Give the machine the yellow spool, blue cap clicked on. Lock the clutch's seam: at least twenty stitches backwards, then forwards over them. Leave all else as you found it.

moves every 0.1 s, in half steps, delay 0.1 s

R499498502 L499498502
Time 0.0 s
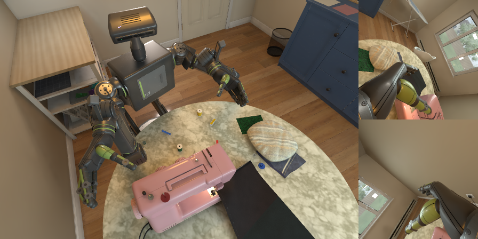C555 R453609282569512429429499430096t515488623i521606624m504606625r487607622l472604602e443679331 L545632368492509401407465504096t515512623i521394624m504394625r487393622l472396602e562678445

R499494502 L499494502
R499482502e500484500 L499480502e500484500
R499466502e499468502 L499464502e500468503
R497452503e500456500 L499452502e500456500
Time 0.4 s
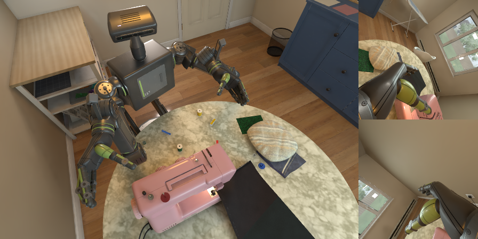C555 R454605282569512429429499430096t515488623i521606624m504606625r487607622l472604602e443675331 L545628368492509401407465504096t515512623i521394624m504394625r487393622l472396602e562674444

R497446503e503448497 L497448503e501452496
R499448502e503450497 L497448503e501452496
R499454502e501456498 L499454502e501458498
R499460502e500462500 L499460502e500464500
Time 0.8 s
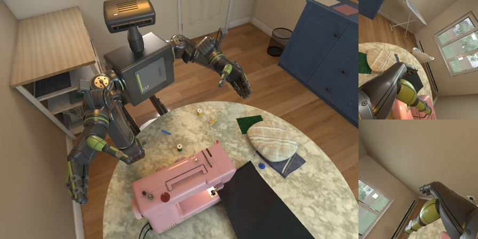C555 R453594282569513429429499430096t515488623i521606624m504606625r487607622l472604602e443664330 L545617368492509401407465504096t515512623i521394624m504394625r487393622l472396602e563663443

R497462503e499466502 L499464502e499466502
R497460503e499464502 L499460502e500462503
R499464502e497468503 L499464502e501466506
R499476502e499480504 L499478502e498478509
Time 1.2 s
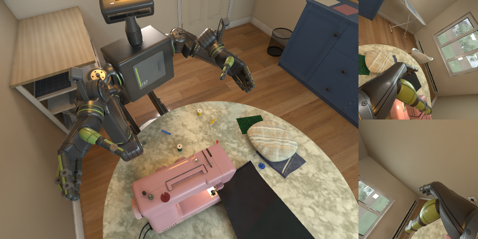C555 R453586282569513429429499430096t515488623i521606624m504606625r487607622l472604602e443656330 L545609368492509401407465504096t515512623i521394624m504394625r487393622l472396602e563655444

hold
hold
hold
L497494503
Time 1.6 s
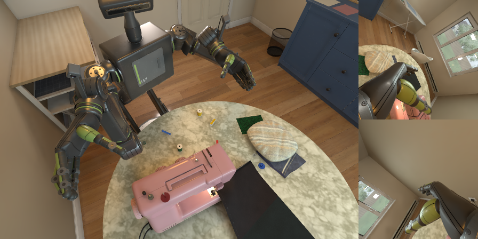C555 R453585282569512429429499430096t515488623i521606624m504606625r487607622l472604602e443656331 L545609368492509401407465504096t515512623i521394624m504394625r487393622l472396602e562654445

hold
B500500502
B498501511
B496501523
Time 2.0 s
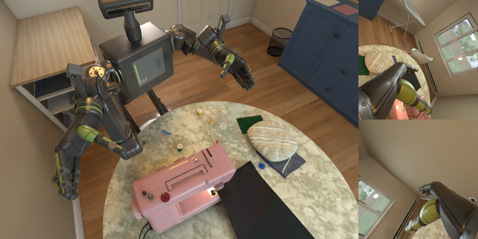C555 R455585282570513430429499429096t515488623i521606624m504606625r487607622l472604602e444656331 L546608369494509401407465503096t515512623i521394624m504394625r487393622l472396602e562654446

B493502536
B491503547
B489503557
B488503565
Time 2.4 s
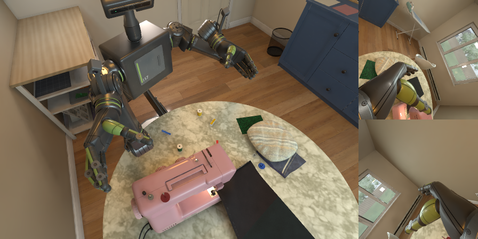C555 R475585289579512440440499420096t515488623i521606624m504606625r487607622l472604602e457655336 L553608388507509401407465490096t515512623i521394624m504394625r487393622l472396602e559654466

B487503571
B487504574
B486504575
B486504574
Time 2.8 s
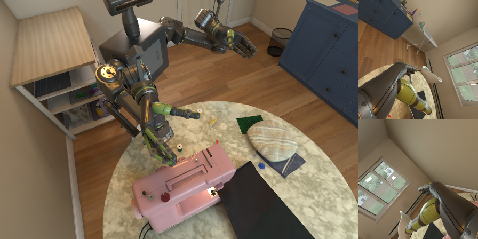C555 R505585305590512459459499409096t515488623i521606624m504606625r487607622l472604602e477656347 L559608419529509405412465470096t515512623i521394624m504394625r487393622l472396602e547654496

B487503571
R496498502 B488503565
B489503557
B491503547
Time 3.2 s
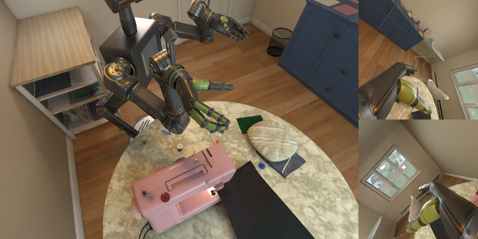C555 R528585325597512478478499402096t515488623i521606624m504606625r487607622l472604602e492656360 L558608447548509412419465453096t515512623i521394624m504394625r487393622l472396602e531654521

B493502537
B496501525
L498498499 B498501512
hold
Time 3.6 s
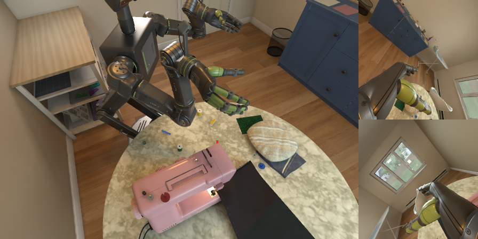C555 R536585335598512486486499401096t515488623i521606624m504606625r487607622l472604602e498656367 L556608459555509417424465446096t515512623i521394624m504394625r487393622l472396602e523654530

hold
hold
hold
hold
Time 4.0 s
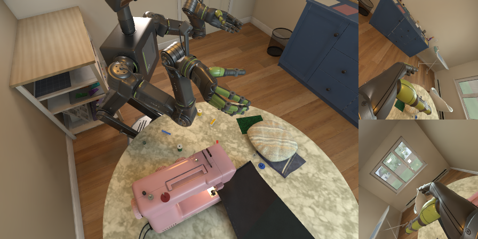C555 R536585334598512486486499401096t515488623i521606624m504606625r487607622l472604602e497656367 L556608459555509417424465446096t515512623i521394624m504394625r487393622l472396602e523654530

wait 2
Lm500503500
Li498500500m500520498r500513502l500503502
Li496500500m500547483r501546492l502524507
Li495500500m502556459r502562468l506556494
Lm502541454r502551450l507562465
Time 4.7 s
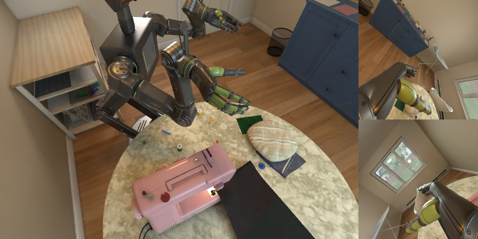C555 R536585334598512486486499401096t515488623i521606624m504606625r487607622l472604602e497656367 L556608459555509417424465446086t515512623i518395624m504428617r488423620l473410608e523654530

Li498500500m502517466r501522456l505540454
Lr501505476l502511463
Lm500501495r501501493l500500487
Lr501500498l501500497
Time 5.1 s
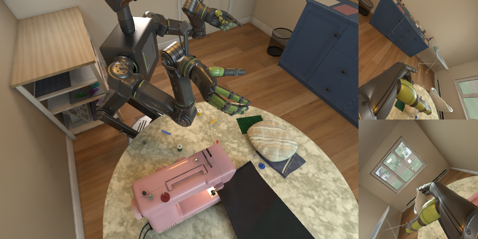C555 R536585334598512486486499401096t515488623i521606624m504606625r487607622l472604602e497656367 L556608459555509417424465446072t515512623i516395624m506456575r490460570l479462563e523654530

Rm500497500 Lr500500498l500500498
Ri498500500m500480498r500487501l500497502 Lr500500498l500499497
Ri496500500m501453483r500460494l502476507 Lr500500498
Ri495500500m502443459r502439468l506444494 Lr500500498
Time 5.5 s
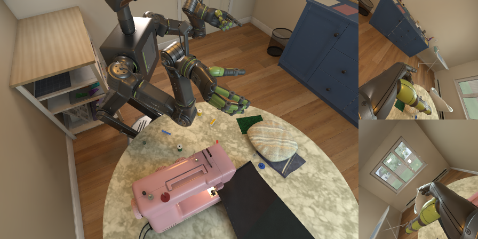C555 R536585334598512486486499401092t515488623i519606624m504584622r487591622l472598605e497656367 L556608459555509417424465446072t515512623i516395624m506457574r490460568l479461560e523654530

Ri496500500m502459454r503448451l507438465
Rm501483466r502474452l505460454
Rm501497485r501494472l502489463
Rl500500487
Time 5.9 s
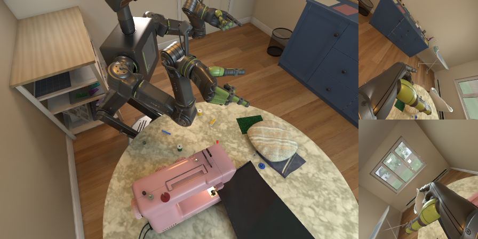C555 R536585334598512486486499401072t515488623i515605624m506544576r490540569l479538565e497656367 L556608459555509417424465446072t515512623i516395624m506457574r490460567l479461560e523654530

Rt500502501i500496501l500501494 Lt500498501i500502501
R504510501499498504500t500512501i500483501e492508491 L501506496503504500500t500488501i499511501
R516528503500494510500e486520489 L505518488508510499500i499511501
R529550503499490517500t500513501i500487500e482530493 L509532479513518497500t500487501i500514501
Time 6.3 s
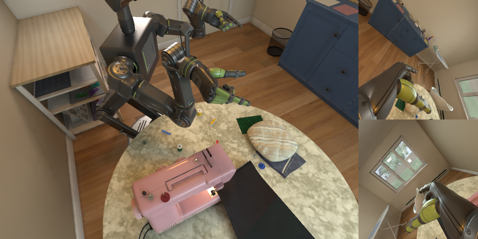C555 R538588335598516488488498401056t515496625i515591625m506544575r490540566l478539560e496657366 L557610457552511415422466448059t515504625i515404625m506457574r490460567l479461560e522655531

R539566503498488524500i500487500 L513544472517524496500i500513500
R543574504497488526500t500505498i500486500 L513550469519528495500t500495498i500513500
R546578504497486529500t500509499i500487500 L510550469521528497500t500491500i500511500
R546580504497486529500t500511500i500488500 L506550471521528497500t500489500
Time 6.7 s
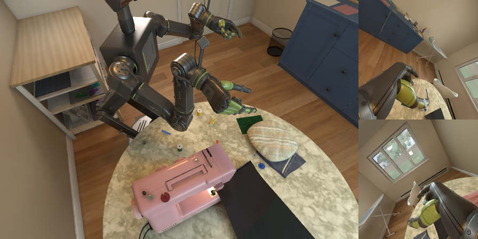C555 R547605336594535497498495400039t515506624i515576625m506544575r490540566l478539560e492665366 L559621450535522409412475460042t515494624i515419625m506457574r490460567l479461560e518661535

R544578503498486527500t500512500i500496500 L502550473522528495500t500488500i500505500
R544580503498484527500t500512500i500496500e481524495 L498550475522528495500t500491500i500504500
R544580500497486529500t500510500i500497500 L495548475521528497500t500496499i500508499r500500499
R541582498497486529500t500503500i500499500 L489556473519528495500t500501500i500501500
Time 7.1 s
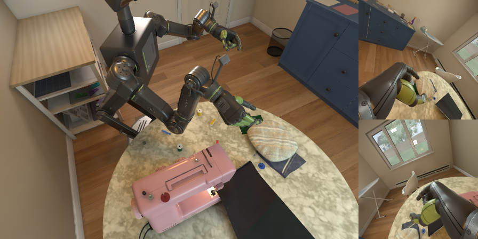C555 R557624336584554506511494401021t515520624i516570625m506544575r490540566l478539560e488671366 L559633444516537408404484477027t515482624i515425625m506457574r490460566l479461560e515663539

R539582496497486529500t500511498i501486497m500500498r500501499l501500499 L482564472519528493500t500493499i500508499
R537584497497490526500t500504500i500499500m499500500r500501500l501500500 L473570473520528491500t501478496i502521495m500500497r500500498l500500498e486510514
R535586495498496522500t500502500 L465572476520528491500t500498500i500501500m500499500r500499500l501500500
R532588493499500520500t501513497i501490497m500500499r500500499l500500499 L455572479520528491500i500493501r500500501
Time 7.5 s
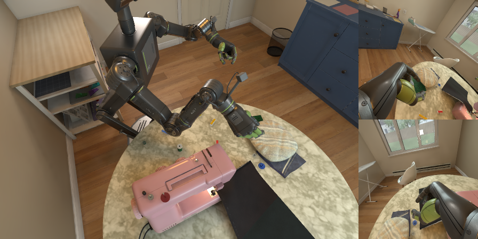C555 R566644336571570511519496402013t515526624i516565625m506544574r490541566l479539559e485675366 L553649438500550414400492496006t516469622i516440623m506457572r490460565l479461559e512665541

R528588492499500520500t500500501i499503500m501500500r500499500l500500501 L450570479520526491500r500500501l500500501
R526588490499500520500i499504501e487512500 L447570482520526491500m500500501
R526588488498500519500t499493502m500500501r500500501l500500501 L443572484522528492500i499498500
R523588485498502519500 L443570484520528491500
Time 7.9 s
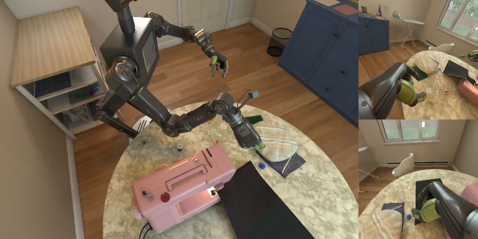C555 R572665333559580510520498402013t515527625i515567625m507544574r490540566l479539560e482678367 L542666435487564424401498515024t515480624i516426625m506456574r490460566l478461560e509668543

R524588486498502519500 L443570484520526491500
R526588488499500517500 L443570481520526491500
R525586489499500517500 L445572478519528493500
R524580494499500514500 L455570476515522494500
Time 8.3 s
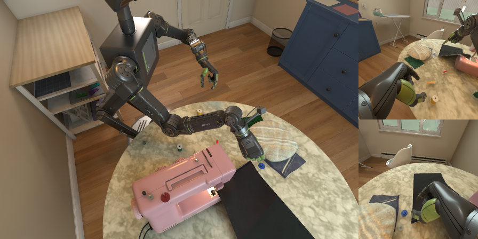C555 R577685330547588509520500402015t515526625i515568626m506544574r490540566l478539560e483678368 L529683431477576439406500535025t515481624i515426625m506456574r490460566l478461560e507672541

R524572499e501496498 L463568472510512498500e492526478
R519560502e498500496 L474558476504504498500e489526478
R513544503 L482542478
R507524504 L490524487
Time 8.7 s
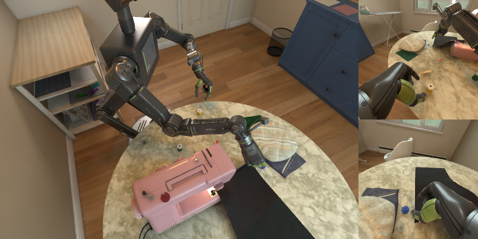C555 R582699330544589509520500402015t515526625i515568626m506544574r490540566l478539560e483678368 L524696425475579444409500540025t515481624i515426625m506456574r490460566l478461560e504678537

hold
L499500502
hold
hold
hold
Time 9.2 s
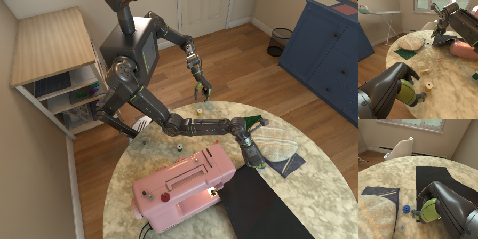C555 R582700330545589509520500402015t515526625i515568626m506544574r490540566l478539560e483678368 L523698425475579444408500540025t515481624i515426625m506456574r490460566l478461560e504679536

hold
hold
R497494500 L499496502
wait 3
R507516501 L497514487
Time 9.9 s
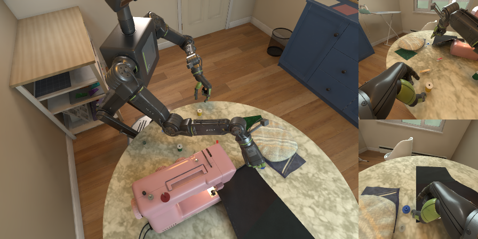C555 R582700330545589509520500402015t515526625i515568626m506544574r490540566l478539560e483678368 L523697425475579444408500540025t515481624i515426625m506456574r490460566l478461560e504679536

R514536501 L498530475
R519546502 L497538469
R520546501 L497538469
R517538501 L493534474
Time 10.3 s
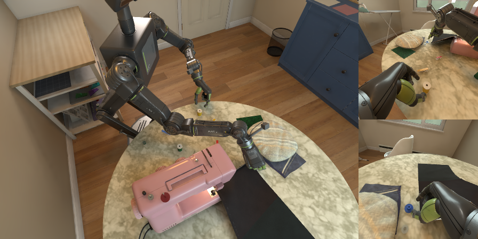C555 R586710330545589509520500402015t515526625i515568626m506544574r490540566l478539560e485677370 L523705418475579444408500540025t515481624i515426625m506456574r490460566l478461560e502683530

R513530503 L492528478t500495500i500504500
R512528505 L490524481
R512524505 L490522484t500495500i500504500
R506512502 L495512491t500496500i500504500
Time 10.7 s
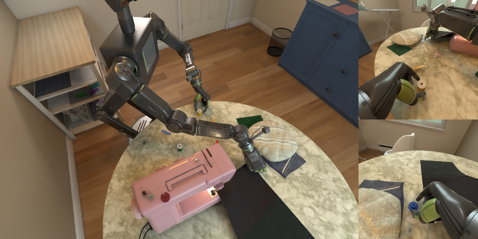C555 R590716331545589509520500402015t515526625i515568626m506544574r490540566l478539560e488674371 L522711414475579444408500540019t515476624i515429625m506456574r490460566l478461560e500687526

Lt500496500i500504500
R499496502 Li500505500
Lt500496500i500505500
Rt500507500i500494500 Lt500496500i500505500
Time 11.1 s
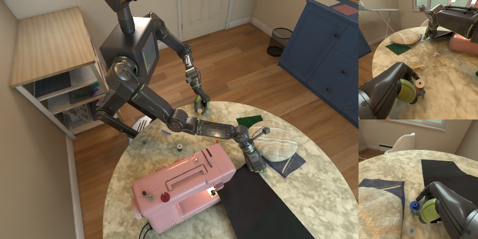C555 R590717331545589509520500402015t515526625i515568626m506544574r490540566l478539560e489674371 L521712413475579444408500540014t515473624i515433626m506456574r490460566l478461560e500687526

Lt500496499i500504499
Rt500507500i500494500 Lt501489497i502511497m500500497r500500498l501500498
Rt500506500i501494500 Lt502482494i503518494r500500497
Rt500505500i501494500 Lt502481494i503518494m500500497l501499497
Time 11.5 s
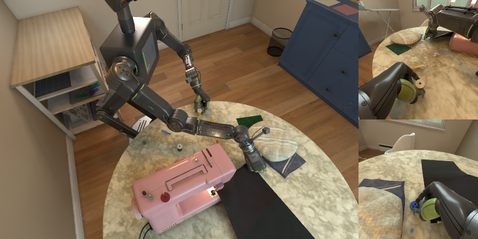C555 R590717331545589509520500402004t515533625i515561626m506544574r490540566l478539560e489674371 L521712413475579444408500540011t515471624i516434625m506456572r490460564l479461558e500687526

Rt500503500i500497500 Lt501480494i502520493m500500497r500500497
Rt500505498i500494498m500500499r500500499l500500499 Lt501481494m500500497r500500497l501500497
Rt500508497i501491497m500500497r500500497l501500497 Lm500500497r500500497l500500498
Lm500500497r500500497l500500498
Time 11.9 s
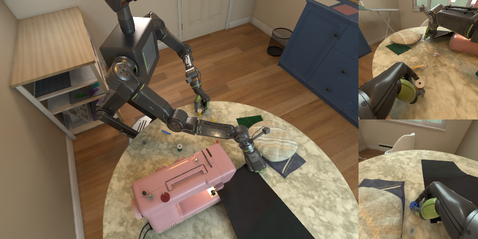C555 R590717331545589509520500402003t515534625i515561626m506544573r490540565l478539559e489674371 L521712414475579444408500540011t515471624i515435625m506456569r490460561l479460555e500687526

Rm500500497r500500497 Lm500500497r500500497l500500498
Rm500500497r500500497l501500497
Rm500500497 Lm500500497r500499498l500499498
Rm500500497r500500497
R497494500m500500497r500501497l500501498 L499496502
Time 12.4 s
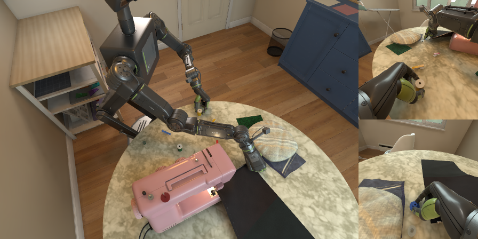C555 R590717331545589509520500402003t515534625i515561626m506544569r490540561l479539555e489674371 L521712413475579444408500540011t515471624i515435625m506456564r491460558l479459552e500687526

R497474500500498500500 L499488502m500499498r499499499l500499499
R497450503500494500500m500500497 L499478502500498500500
R492426509500490500500r500501499l500501499 L497470500500496500500
R483410517500486500500 L499462502500494500500r500499499e512492495
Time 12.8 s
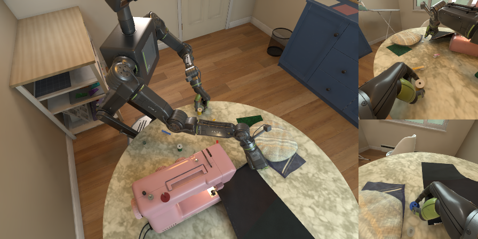C555 R589708332544589511524500403003t515534625i515561626m507544565r490541559l479540553e487674370 L521708414476579444408500539011t515471624i515435625m506455563r490459557l478458551e500687525

R474406528503480497500 L499452502500492500500e516490493
R464412538507474495500r499501499l500501499e474518481 L502448501500492500500
R456420547507472495500e471520481 L504448501500492500500
R451426553507472495500 L510450500500490500500
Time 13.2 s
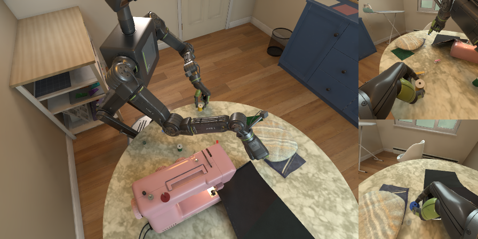C555 R582688340544587521540502408003t515534625i515561626m507544565r490542558l478541552e482679367 L522698414479579442406500533011t515471624i515435625m506455563r490458556l478458551e504685523

R451428556507472495500 L513458503500486500500
R450428557507472495500 L516462503498482499500
R450428557507472495500 L519466502499482502500
R451428556507472495500 L519468502499482502500
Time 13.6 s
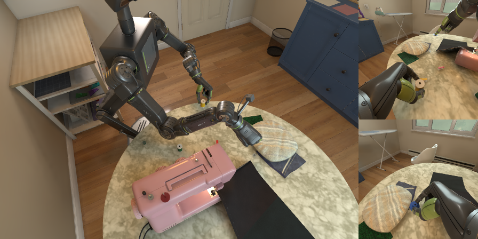C555 R571673352542584534558503419003t515534625i515561626m507544565r490542557l478542552e478681366 L526689414486578440402499521011t515471624i515435625m506455563r490458556l478458551e506684518

R453426554507472495500 L519470502500482500500
R453424554504474495500 L522468505500480500500
R451424556500486500500 L522468505500480500500
R453424557496500505500 L519470505500482500500
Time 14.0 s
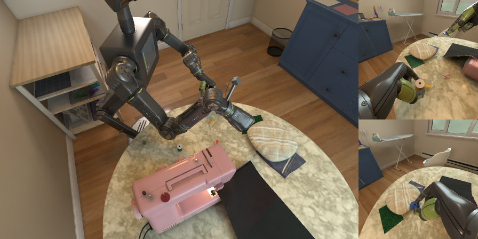C555 R561657364538582542571503429003t515534625i515561626m507544565r490542557l478542552e480679365 L531683414495578438400499507011t515471624i515435625m506455563r490458556l478458551e508683513

R462430552496504505500 L515472507500484500500
R467438546495504503500e529460490 L511476509500486500500e511490486
R469438544495504503500e506432424 L508478506501488498500e513488487
R462430549493504505500e486380366 L508476506501486498500
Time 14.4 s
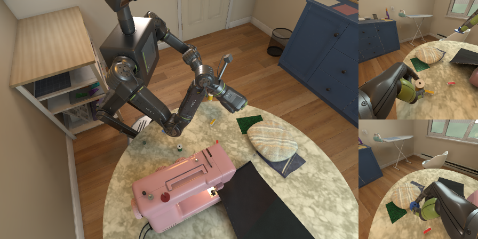C555 R553643375538585537568501427003t515534625i515561626m507544565r490542557l478542552e485669359 L535678416502578438400499496011t515471624i515435625m506455563r490458556l478458551e511681509

R456428550495506506500e484344372 L508476506501486498500
R455430548496508507500e489342413 L508476506501488498500
R462434546498506506500e491354448 L508480509501490498500
R471446538497504503500e493390474 L505484509501492498500
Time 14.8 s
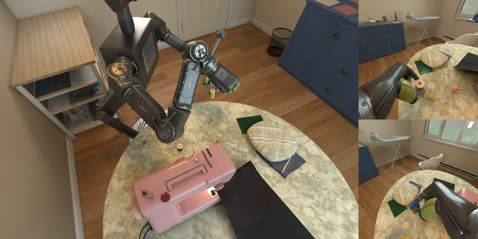C555 R544629384536588530565500424003t515534625i515561626m507544565r490542557l478542552e483636339 L537673417508579439401500487011t515471624i515435625m506455563r490458556l478458551e512679506

R480462527497502503500e498426490 L502488507500494500500
R489478514e498462499 L502492504500496500500
Re498488499 L502496501
hold
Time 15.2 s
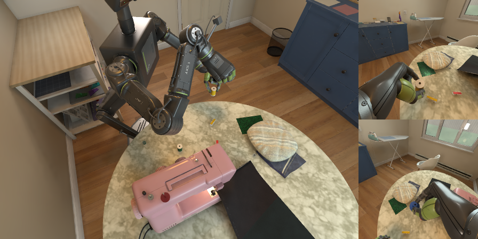C555 R542624388535589529564500423003t515534625i515561626m507544565r490542557l478542552e482626338 L537672418510579440401500483011t515471624i515435625m506455563r490458556l478458551e513679505

hold
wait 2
R499498504 L497498503
R499498504
hold
